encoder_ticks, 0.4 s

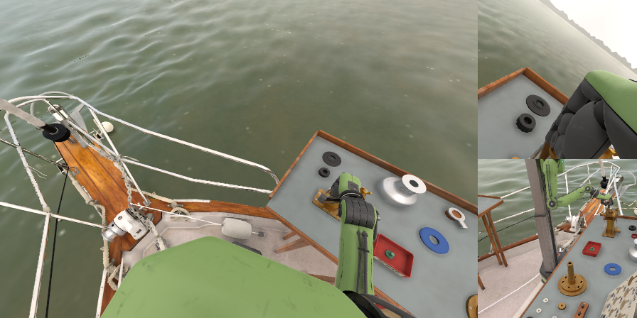R joints -7 17 122 -62 22, 489 -245 185, 31 -4 -95, 93 -19 31, 0, tips 21 43 80, 19 38 121, 6 44 74, -10 40 66. Torso joints 920. Base. Camera 115 27 772, 52 19 -83, 34 -94 0
1972,2245,3438,1343,2303,0,21,43,80,19,38,121,6,44,74,-10,40,66,920,0,0,2048

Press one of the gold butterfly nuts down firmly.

2005,2287,3436,1229,2429,0,21,44,80,17,47,124,6,43,75,-10,40,67,920,0,0,2051
